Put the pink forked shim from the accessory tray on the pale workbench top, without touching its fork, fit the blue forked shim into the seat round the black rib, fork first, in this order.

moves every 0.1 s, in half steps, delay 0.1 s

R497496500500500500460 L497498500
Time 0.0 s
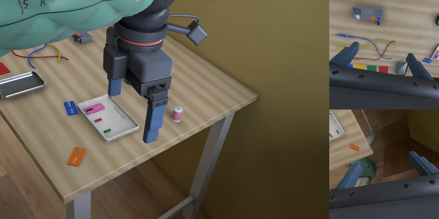C539 R496588345500600500553500415110e410529251 L437603517500600500553500415110e323566569

R495500511500500500460
R491504527500500500460
R484512548500498500460
R479518568500498500460
R475526584501498499471
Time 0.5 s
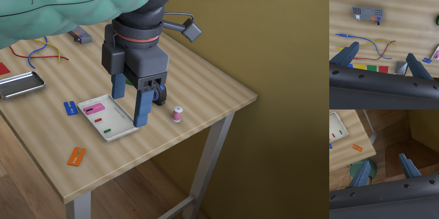C539 R494591354500600500553500415046e413524257 L437603517500600500553500415110e323566569

R474528594501498499500
R472532598500496500500
R471534602500496500500
R471538602
R474538600501498499500
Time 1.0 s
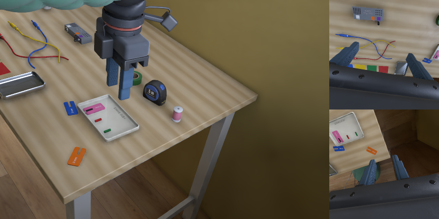C539 R488601379500600499555500417038e422515275 L437603517500600500553500415110e323566569

R472540598501496499500
R470542601
R472544598501496501500
R474546597e552502599
R475552595501498499500e561530586 L497496500
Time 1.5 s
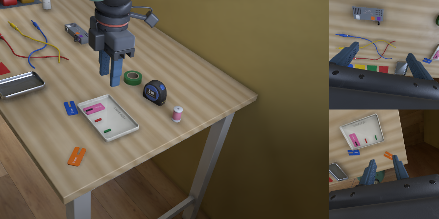C539 R481613404499600499558500418038e432510297 L437603517500600500553500415110e323566569

R475558592501498499500e564544584
R475564587501496499500e567558578
R478568584e560552585
R479572574503498500500e549542588
R481574563501498501500e540532588
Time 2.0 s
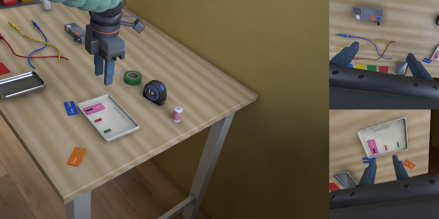C539 R476630426500600500560500420038e444519316 L437603517500600500553500415110e323565569

R487568546501496499500e534532574
R491560530
R495548514
R497534506
R497520500
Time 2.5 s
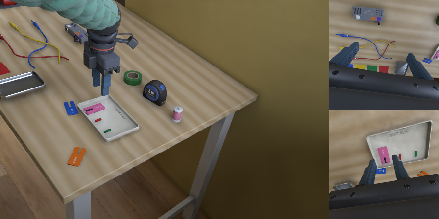C539 R474645434500600500561500421038e449524327 L437603517500600500553500415110e323565569

R499506499
hold
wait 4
R496494499
hold
hold
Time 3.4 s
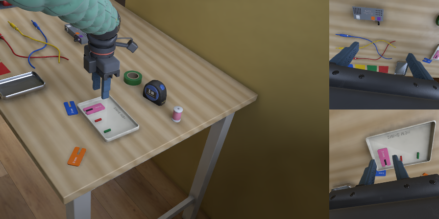C539 R473646433500600500561500421038e449525327 L437603517500600500553500415110e323565569

R499496499
hold
R497500500
R497518503
R496538504
R497548503
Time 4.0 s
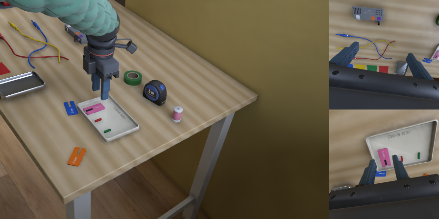C539 R473650434500600500561500421038e450526329 L437603517500600500553500415110e323565569

R497546500
R497536500
R496526499
R497516500
R499508499500500500500
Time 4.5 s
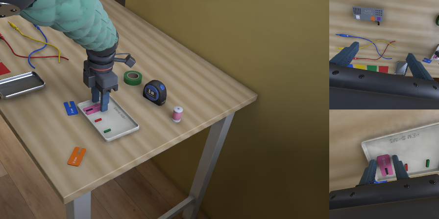C539 R473659434500600500561500421038e453530332 L437603517500600500553500415110e323565569

hold
hold
R497498500500500500462
hold
hold
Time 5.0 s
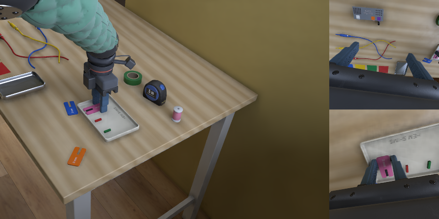C539 R473660434500600500561500421029e453530332 L437603517500600500553500415110e323565569

hold
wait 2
R497488500
R497480500
R499468499
R497462500500502500500
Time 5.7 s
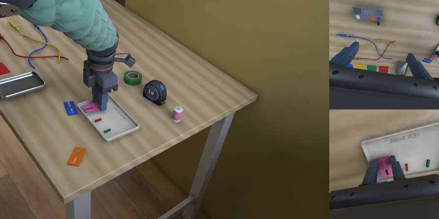C539 R473657434500600500561500421029e452529331 L437603517500600500553500415110e323565569

R489462512500518500500e502502510
R477472527500538500500e510518518
R464484546500560500500e511514544
R457492559500572500500e515522553
R450498566500580500500e517530560
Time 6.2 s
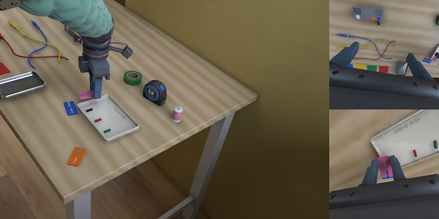C539 R467651442500600500527500404029e452528335 L437603517500600500553500415110e323565569

R450506563500580500500e525554549 L497498500
R461514549500564500500e526562536
R474520533501550501500e527568526
R485526516503528500500e520554519
R494530503501510499500e516542515
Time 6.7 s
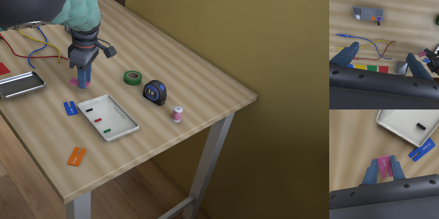C539 R459656454500600500476500403029e457539342 L437603517500600500553500415110e323565569

R496526499
R499516499
R499508499
R498504496
hold
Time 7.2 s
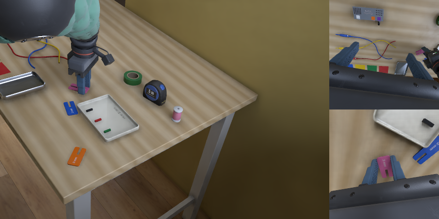C539 R458661453500600500476500403029e458542343 L437603517500600500553500415110e323565569

hold
hold
hold
R500496500500500500511
hold
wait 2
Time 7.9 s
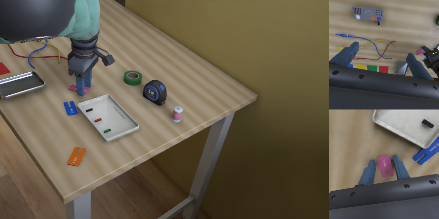C539 R459661453500600500476500403040e458542343 L437603517500600500553500415110e323565569

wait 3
R497490500500500500497
R497482503
R499470501
R497464497500504500500
R494466483500516500500
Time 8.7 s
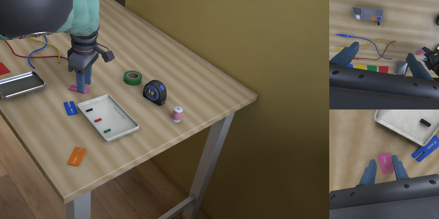C539 R458656454500600500475500403037e457540342 L437603517500600500553500415110e323565569

R488474466500532500500e497494475
R483480445500546500500e495492459
R477486428500558500500e492490448
R476492421500564500500e489488445
R476500421500564500500e489494448
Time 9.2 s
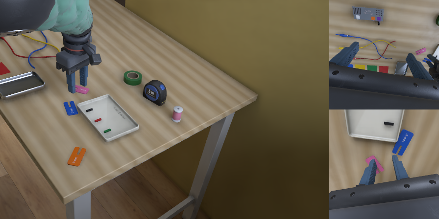C539 R454652439500600500437500422037e454535329 L437603517500600500553500415110e323565569

R476504427500560500500e491496452
R477508434500554500500e492498456
R482512449499544501500e498508473
R488514463499534501500
R494510483499518499500
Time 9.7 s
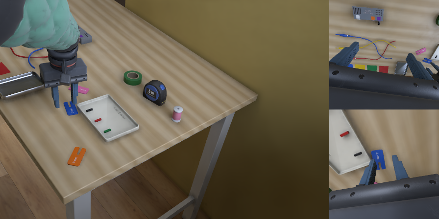C539 R450655425500600500410500456037e451533317 L437603517500600500553500415110e323566569

R497502494499506499500
hold
hold
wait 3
R497498503
hold
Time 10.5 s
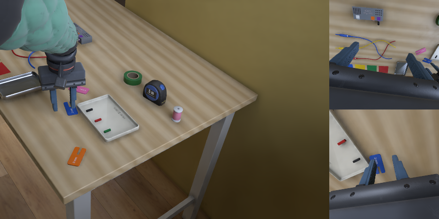C539 R450656424500600500409500459037e451533317 L437603517500600500553500415110e323565569

hold
hold
R497508500
R497518500
R497522500
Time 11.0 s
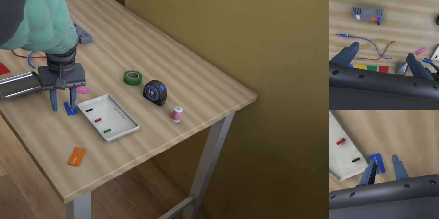C539 R449658424500600500409500458037e452534318 L437603517500600500553500415110e323565569

R499516501
R497510500
R496504499
R491500497
R486500495
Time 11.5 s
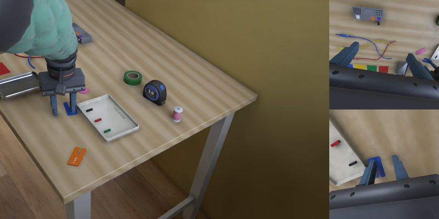C539 R449660424500600500409500459037e453535319 L437603517500600500553500415110e323565569

R480500492
R479500491
R481500490
R487498493
R491494497
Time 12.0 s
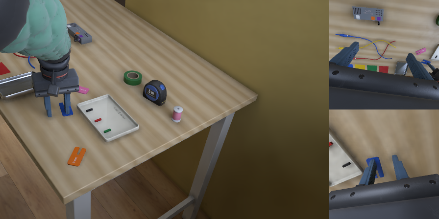C539 R445660423500600500409500458037e452534318 L437603517500600500553500415110e323566569

R497488500
R507484504
R517484508
R521490509e509514511
R521496509
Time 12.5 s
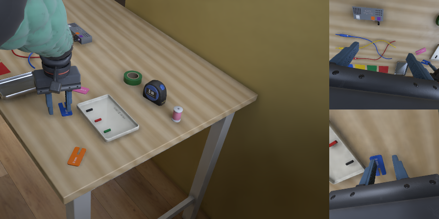C539 R448658424500600500409500458037e452534318 L437603517500600500553500415110e323565569

R511500505
R504498504
R499496501
hold
hold
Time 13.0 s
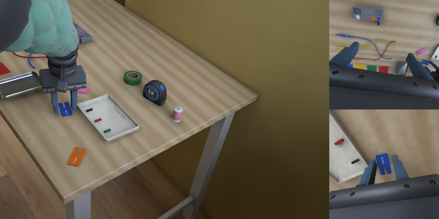C539 R450658425500600500409500458037e452534318 L437603517500600500553500415110e323565569

hold
R501500501500502500500
R506504503
R504506501
R500508500
R497508500
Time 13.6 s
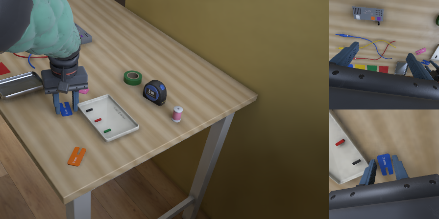C539 R451660425500600500409500459037e453535319 L437603517500600500553500415110e323565569

R497506500
R497502500
hold
hold
R497498500500500500463
hold
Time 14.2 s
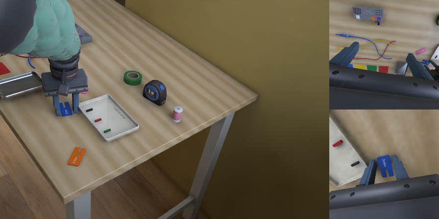C539 R451661425500600500409500459037e453535320 L437603517500600500553500415110e323565569

hold
hold
hold
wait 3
R499490499
R499480499
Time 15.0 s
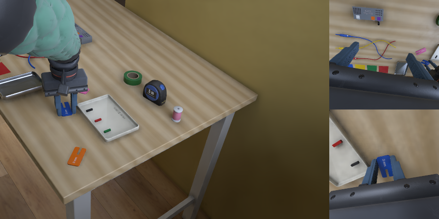C539 R451661425500600500409500459029e453535320 L437603517500600500553500415110e323565569

R497468500
R499464501500498500500
R504466504500484500500
R513474507500466500500
R524482512500446500500e510522507
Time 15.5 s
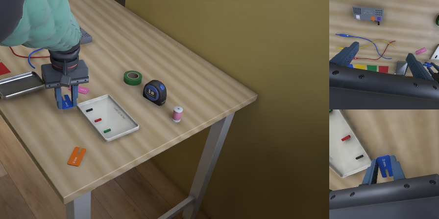C539 R452654426500600500414500449029e451533317 L437603517500600500553500415110e323565569

R534486516500434500500e513528510
R540490519500428500500e514528514
R540492519501428499500e515526520
R539494518501426499500e516528521
R540496519501426499500e516530524
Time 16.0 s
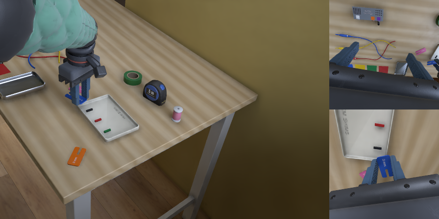C539 R462652430500600500461500408029e454538318 L437603517500600500553500415110e323565569

R539498520500428500500e516530527
R540500519500426500500e516532527
R540500519500426500500e516530527
R537504519500428497500e516532529
R536506518500432497500
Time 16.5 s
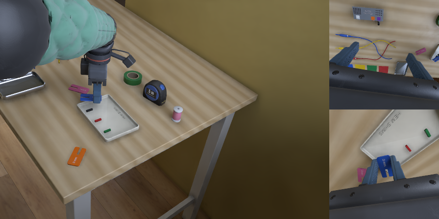C539 R473653436500600500524500403029e456543322 L437603517500600500553500415110e323565569

R531508516500436500500
R523510511500448500500
R513512507501462499500
R504506504501480499500
hold
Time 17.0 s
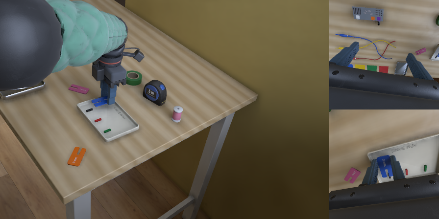C539 R479656438500600500561500420029e458547324 L437603517500600500553500415110e323565569

R497496500
hold
R499498499
R497506500500498500500e505504521
R496514499e505504527
R496514499e505504524
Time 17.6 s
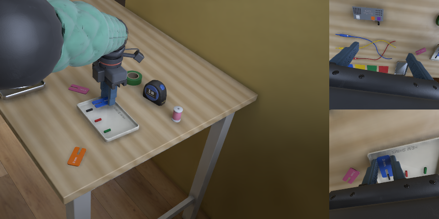C539 R478657438500600500561500421029e458546326 L437603517500600500553500415110e323565569

R497512500
R497506500
R494504497
R493500496
R491498495
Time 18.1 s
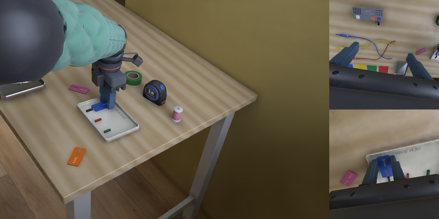C539 R478660438500600500561500421029e458547326 L437603517500600500553500415110e323565569

R489496492
R487496490
R486496489
R483498489
R483498489
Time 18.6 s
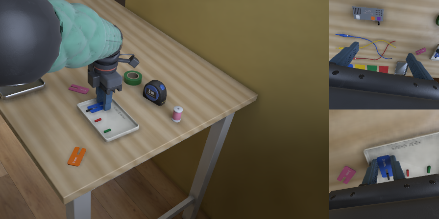C539 R475660436500600500561500421029e457546324 L437603517500600500553500415110e323565569

R484498490
R490496493
R493498496
hold
R496498499
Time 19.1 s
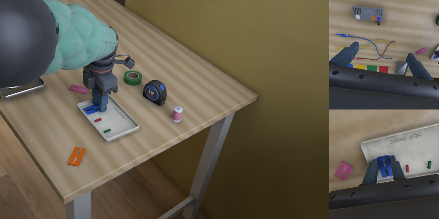C539 R473660434500600500561500421029e457546322 L437603517500600500553500415110e323565569

hold
hold
hold
R497496500500500500510
R497496500500500500508
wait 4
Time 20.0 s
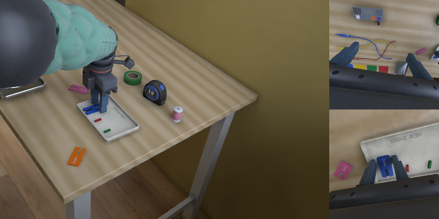C539 R473660434500600500561500421037e457545322 L437603517500600500553500415110e323565569

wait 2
R497488500
R497478500
R500456500
R500436500
R497418500e491478495
R496412499e491478495
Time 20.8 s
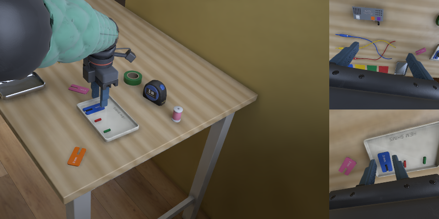C539 R473651434500600501561500421037e455540319 L437603517500600500553500415110e323565569

R499418499e492478500
R499432501e493482504
R497454500e497492509
R500466500e500496508
R499482499e505502513
